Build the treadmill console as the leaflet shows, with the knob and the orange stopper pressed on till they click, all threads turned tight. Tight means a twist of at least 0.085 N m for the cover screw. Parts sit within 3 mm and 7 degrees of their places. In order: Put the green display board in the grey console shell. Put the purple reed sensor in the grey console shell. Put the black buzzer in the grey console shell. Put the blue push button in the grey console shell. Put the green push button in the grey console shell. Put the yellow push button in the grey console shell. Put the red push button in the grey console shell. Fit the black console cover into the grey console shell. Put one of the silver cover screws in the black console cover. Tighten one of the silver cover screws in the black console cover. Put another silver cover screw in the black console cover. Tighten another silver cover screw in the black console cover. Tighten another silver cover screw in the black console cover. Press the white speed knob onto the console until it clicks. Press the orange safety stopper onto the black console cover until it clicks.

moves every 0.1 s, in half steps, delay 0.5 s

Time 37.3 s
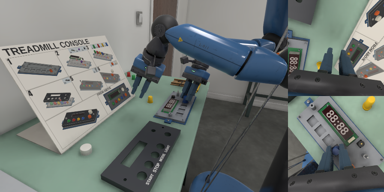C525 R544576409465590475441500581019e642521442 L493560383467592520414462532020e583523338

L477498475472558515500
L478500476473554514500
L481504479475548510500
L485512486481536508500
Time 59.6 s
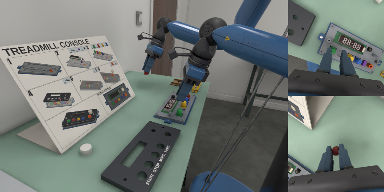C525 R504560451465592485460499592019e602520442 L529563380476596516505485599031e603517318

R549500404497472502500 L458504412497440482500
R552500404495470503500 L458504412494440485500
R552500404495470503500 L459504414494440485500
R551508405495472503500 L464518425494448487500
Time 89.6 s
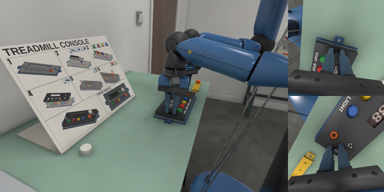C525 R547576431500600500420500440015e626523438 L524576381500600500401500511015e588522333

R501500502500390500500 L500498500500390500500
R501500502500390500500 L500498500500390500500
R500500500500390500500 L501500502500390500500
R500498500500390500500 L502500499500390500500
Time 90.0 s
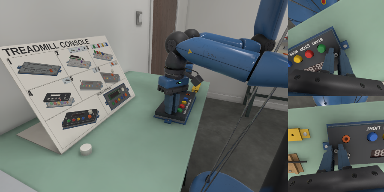C525 R547576431500600501490501401015e626523438 L524576381500600500425500434015e588522333

R500498500502390499500 L500500500500390500500
R500500500502390499500 L500500500500392500500
R499500498500390500500 L500500500500392500500
R500500500500390500500 L500498500501390502500
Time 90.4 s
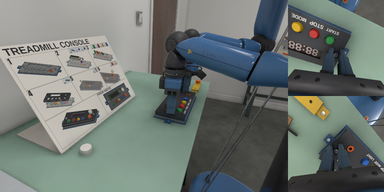C525 R547576431500600500566500425015e627523438 L524576381500600500499500400015e587522333

R500500500500390500500 L500498500501390502500
R500498500500390500500 L502500499500390500500
R500498500500390500500 L500500500500390500500
R500500500500392500500 L500500500500390500500
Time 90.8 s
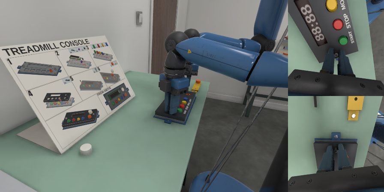C525 R547576431500600500600500510015e626523438 L524576381500600499580499439015e587522333

R500500500502398499485 L500500500500398500485
R500500500502436499500 L500500500500436500500
R500500500500482500500 L500500500500484500500
R500500500498542501500 L500500500500542500500
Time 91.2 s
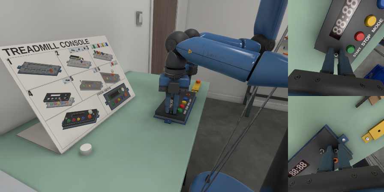C525 R547576431500600500568500574015e626523438 L524576381500600500600500508015e587522333

R500500500500588500500 L500498500500586500500
R500500500500606500500 L500498500500606500500
R500500500500608500500 L500500500500610500500
R500500500500610500500 L500498500500610500500
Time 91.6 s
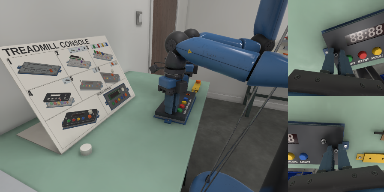C525 R547576431500600501515499599014e626523438 L524576381500600500578500562015e587522333

R500500500500610500500 L500498500500610500500
R500500500500610500500 L500498500500610500500
R500500500501610502500 L500498500500610500500
R500500500501610502500 L500500500500610500500
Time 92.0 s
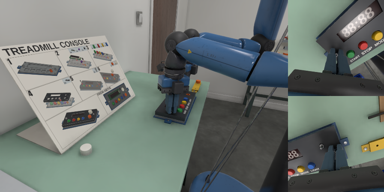C525 R547576431500600500578500563008e626523438 L524576381500600500600500493008e587522333

R500500500500610500500 L500500500500610500500
R500500500500610500500 L500498500500610500500
R500500500500610500500 L500498500500610500500
R500500500500610500500 L500498500500610500500
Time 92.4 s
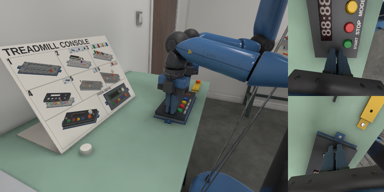C525 R547576431500600500599500484008e626523438 L524576381500600500562500422008e588522333

R500500500501610502500 L500500500500610500500
R500500500501610502500 L500500500500608500500
R500500500501610502500 L500500500500608500500
R500500500500610500500 L500500500500610500500
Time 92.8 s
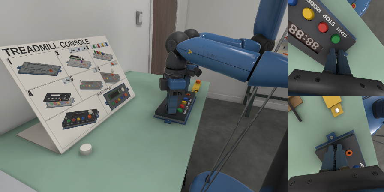C525 R547576431500600500563500423008e626523438 L524576381500600500494500400008e588522333

R500500500500610500500 L500498500500610500500
R500500500500608500500 L500498500500610500500
R500500500501608502500 L500500500500610500500
R500500500501610502500 L500500500500610500500
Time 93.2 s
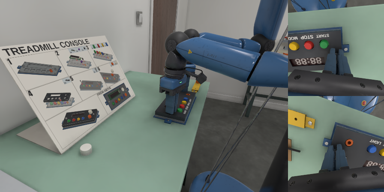C525 R547576431500600501475501403008e626523438 L524576381500600500416500445008e588522333

R500500500500610500500 L500500500500610500500
R500500500498610501500 L500500500500610500500
R500500500501610502500 L500498500500610500500
R500500500501610502500 L500498500500610500500
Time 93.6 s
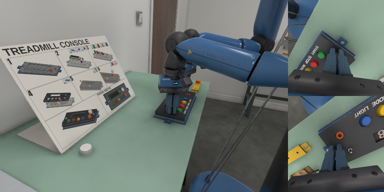C525 R547576431501600500417501444008e626523438 L524576381500600500401500515008e588522333

R500500500500610500500 L500500500500610500500
R501500502500610500500 L500500500501608502500
R500500500501602502500 L500500500501602502500
R500500500501562502500 L500500500500564500500
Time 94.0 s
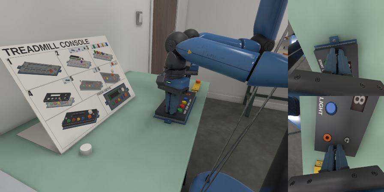C525 R547576431500600500406500534008e626523438 L524576381500600500454500589008e587522333

R500500500500522500500
hold
L500498500500500500500
R500500500500500500510 L500498500500500500510
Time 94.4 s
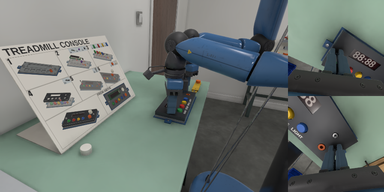C525 R547576431500600500452500588008e626523438 L524576381500600500524500597008e588522333

R500500500500500500507 L500498500500502500507
R500498500500494500500 L500498500500494500500
R501498502500456500500 L500498500500454500500
R500500500500412500500 L500500500500412500500
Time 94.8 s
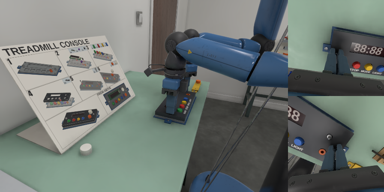C525 R547576431500600500469500595008e626523438 L524576381500600500542500591008e588522333

R502500499500394500500 L500500500500394500500
R500500500500390500500 L502500499500392500500
R500500500500390500500 L502500499500390500500
R500500500500390500500 L500500500500390500500
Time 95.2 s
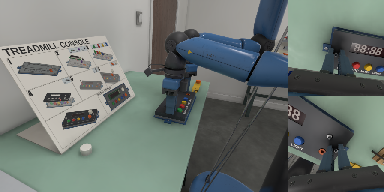C525 R547576431500600500456500590015e626523438 L524576381500600500528500596015e588522333

R500498500499390498500 L500500500500390500500
R500498500499390498500 L500500500500390500500
R500500500500390500500 L500498500500390500500
R500500500500392500500 L500498500500390500500
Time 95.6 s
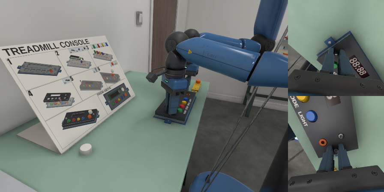C525 R547576431500600500404500530015e626523438 L524576381500600500450500586015e588522333

R500500500500390500500 L500500500500390500500
R500500500500390500500 L500500500500390500500
R502500499500390500500 L500500500500390500500
R500500500500390500500 L500500500500392500500
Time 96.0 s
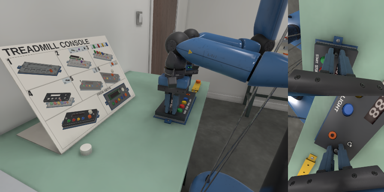C525 R547576431500600500414500449015e626523438 L524576381500600500402500521015e588522332

R500500500500390500500 L500500500502392499500
R500498500502390499500 L500498500502390499500
R500498500502390499500 L500498500500390500500
R500500500500390500500 L501500502500390500500
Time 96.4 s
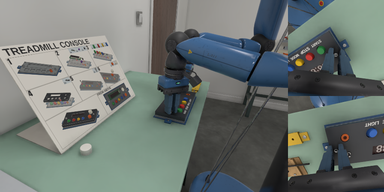C525 R547576431500600500480500402015e626523438 L524576381500600500419500441015e588522333

R500500500500390500500 L501500502500390500500
R500500500500392500500 L502500499500390500500
R500500500500392500500 L500500500500390500500
R500500500500390500500 L500500500500390500500
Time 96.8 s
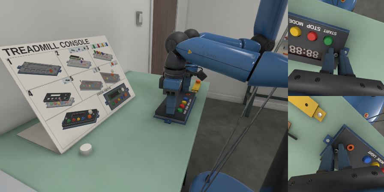C525 R547576431500600501567500426015e626523438 L524576381500600500499500400015e588522333

R500498500500390500500 L500500500500390500500
R500498500500390500500 L500500500500390500500
R500500500500390500500 L500498500500392500500
R502500499500390500500 L500498500500390500500
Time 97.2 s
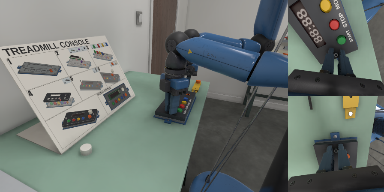C525 R547576431500600500599500489015e626523438 L524576381500600500566500425015e588522333

R502500499500390500500 L500500500500390500500
R500500500502398499485 L500500500500398500485
R500500500502436499500 L500500500500436500500
R500500500500484500500 L500500500500484500500
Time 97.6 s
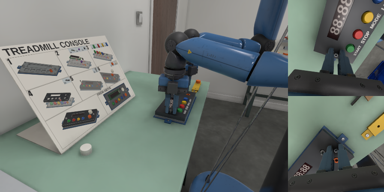C525 R547576431500600500568500573015e626523438 L524576381500600500600500508015e587522333

R501500502498542501500 L500500500500542500500
R500500500498586501500 L502500499501586502500
R500500500500606500500 L502500499501606502500
R500500500500610500500 L502500499500610500500
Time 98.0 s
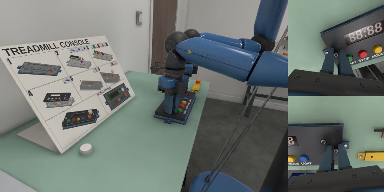C525 R547576431500600501515499599010e626523438 L524576381500600500578500562015e587522333

R500500500500610500500 L500500500499610498500
R501500502500610500500 L500500500500610500500
R501500502500610500500 L500500500500610500500
R501500502500610500500 L500500500500610500500
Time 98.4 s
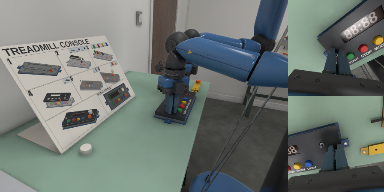C525 R547576431500600500563500577009e626523438 L524576381500600500599500514009e588522332

R501500502500610500500 L500500500500610500500
R501500502500610500500 L500500500500610500500
R501500502500610500500 L500500500500608500500
R501500502500610500500 L500500500500608500500
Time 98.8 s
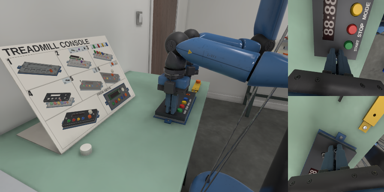C525 R547576431500600500600500505009e626523438 L524576381500600500577500436009e588522333

R501500502500610500500 L500500500500610500500
R501500502500610500500 L500500500501610502500
R503500500500610500500 L500500500501610502500
R503500500502610499500 L500500500500610500500
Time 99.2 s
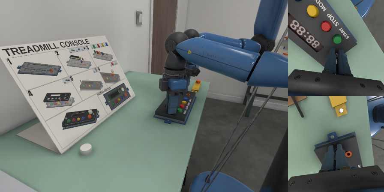C525 R547576431500600500571500429009e626523438 L524576381500600500505500400009e587522333

R503500500502610499500 L500500500500610500500
R503500500500610500500 L500500500500610500500
R502500499500610500500 L500500500500610500500
R502500499500608500500 L500500500500610500500
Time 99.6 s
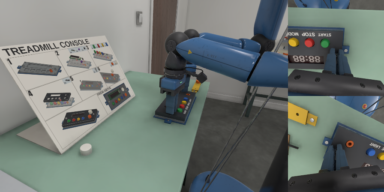C525 R547576431500600500495500400009e626523438 L524576381500600500429500429009e588522332

R502500499500608500500 L501500502500610500500
R502500499500610500500 L501500502500610500500
R502500499500610500500 L501500502500610500500
R500500500500610500500 L501500502500610500500
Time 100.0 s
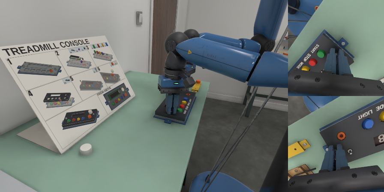C525 R547576431500600500423500437009e626523438 L524576381500600500400500505009e588522333

R500500500500610500500 L501500502500610500500
R500500500501610502500 L501500502500608500500
R500500500501610502500 L500500500500610500500
R500500500500602500500 L502500499500602500500
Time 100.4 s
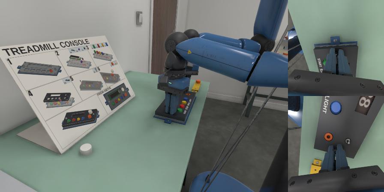C525 R547576431500600500403500524009e626523438 L524576381500600500445500584009e587522333

R500500500500564500500 L502500499500564500500
hold
hold
L502500499500500500500
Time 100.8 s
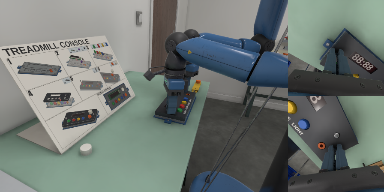C525 R547576431500600500452500588009e626523438 L524576381500600500524500597009e587522333

R500500500500500500510 L502500499500500500510
R500500500500502500506 L502500499500502500506
R500498500501494502500 L502498499500494500500
R500498500500454500500 L502498499500454500500
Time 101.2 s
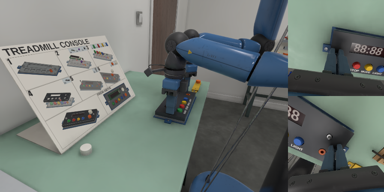C525 R547576431501600500469500595009e626523438 L524576381500600500542500591009e588522333

R502500499500412500500 L502498499500412500500
R500500500500394500500 L500500500500394500500
R500500500500392500500 L498500501500390500500
R500500500500390500500 L498500501500390500500
R500500500499390498500 L500500500500390500500
R500498500499390498500 L500500500500390500500
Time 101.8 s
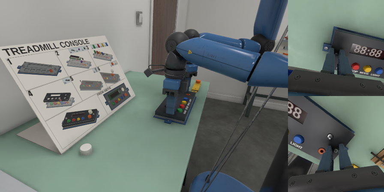C525 R547576431500600500448500585015e626523438 L524576381500600500520500598015e588522332

R500498500500390500500 L500498500500390500500
R500500500500390500500 L500498500500390500500
R500500500500390500500 L500500500500390500500
R500500500500390500500 L500500500500390500500
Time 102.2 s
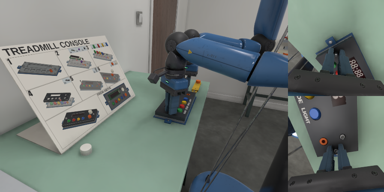C525 R547576431500600500400500509015e626523438 L524576381500600500433500574015e588522333

R500500500500390500500 L500500500500390500500
R500500500500390500500 L501500502500390500500
R502500499500390500500 L503500500500392500500
R502500499502392499500 L502500499500392500500
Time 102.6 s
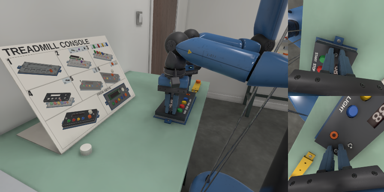C525 R547576431500600500426500432015e626523438 L524576381500600500400500500015e587522333

R500498500502392499500 L500498500500390500500
R500498500500390500500 L500498500500390500500
R500500500500390500500 L500500500501390502500
R501500502500390500500 L500500500501390502500
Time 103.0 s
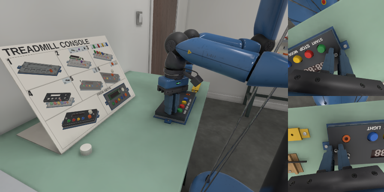C525 R547576431500600500490500400015e626523438 L524576381500600500425500433015e587522333

R500500500500390500500 L500500500500390500500
R500500500500390500500 L500500500500390500500
R500500500502390499500 L500500500500392500500
R500500500502390499500 L500500500500392500500
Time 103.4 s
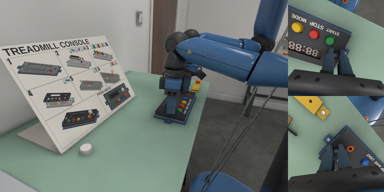C525 R547576431500600500574500433015e626523438 L524576381500600500509500400015e588522333

R500500500500390500500 L500500500500390500500
R500498500499392498500 L500498500500390500500
R500498500500390500500 L500498500500390500500
R500500500500390500500 L500500500500390500500
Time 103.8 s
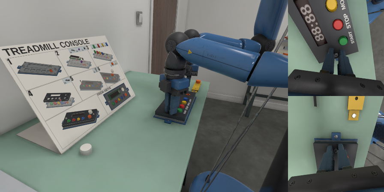C525 R547576431500600500600500499015e626523438 L524576381500600500573500432015e588522333

R500500500500398500485 L500500500500398500485
R500500500500436500500 L500500500500434500500
R500500500500484500500 L500500500501482502500
R500500500500542500500 L502500499501542502500
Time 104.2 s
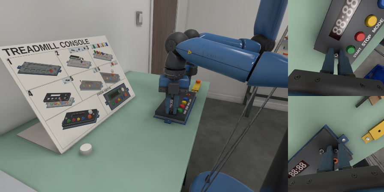C525 R547576431500600500568499573015e626523438 L524576381500600500600500508015e587522333

R500500500500588500500 L502500499500588500500
R500500500500606500500 L502500499499606498500
R500500500500608500500 L502500499500610500500
R500500500500610500500 L500500500500610500500
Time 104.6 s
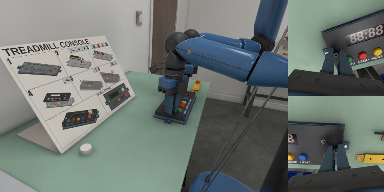C525 R547576431500600500516500599008e626523438 L524576381500600500578500562009e588522333

R500500500500610500500 L500500500500610500500
R500500500500610500500 L500500500500610500500
R500500500500610500500 L500500500500610500500
R500500500501610502500 L500500500500610500500
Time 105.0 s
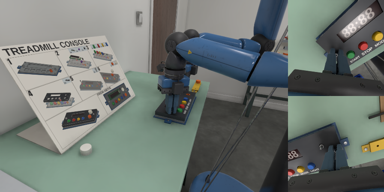C525 R547576431500600500571500570008e626523438 L524576381500600500600500504008e588522333

R500500500501610502500 L500500500500610500500
R500500500500610500500 L500500500500610500500
R500500500500610500500 L500500500500610500500
R500500500500610500500 L500500500500610500500
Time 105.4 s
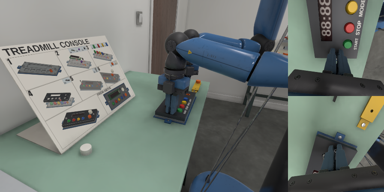C525 R547576431500600500600500495008e626523438 L524576381500600500570500429008e588522333

R500500500500610500500 L500500500500610500500
R500500500500610500500 L500500500500610500500
R500500500501610502500 L500500500500610500500
R500500500501610502500 L500500500500610500500
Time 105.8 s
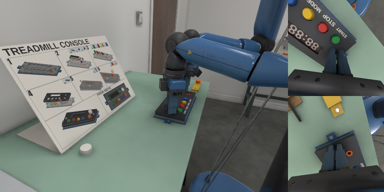C525 R547576431500600500555500416008e626523438 L524576381500600500484500401008e588522333

R500500500500608500500 L500500500500610500500
R500500500500610500500 L500500500500610500500
R500500500500610500500 L501500502500610500500
R500500500501610502500 L501500502500610500500
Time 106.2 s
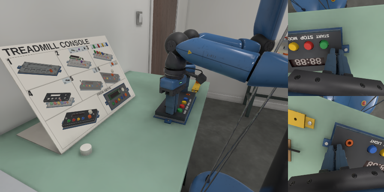C525 R547576431500600500475501403008e626523438 L524576381500600500416500446008e587522333

R500500500501610502500 L501500502502610499500
R500500500500610503500 L501500502502610499500
R500500500498610501500 L501500502500610500500
R500500500500610500500 L501500502500610500500
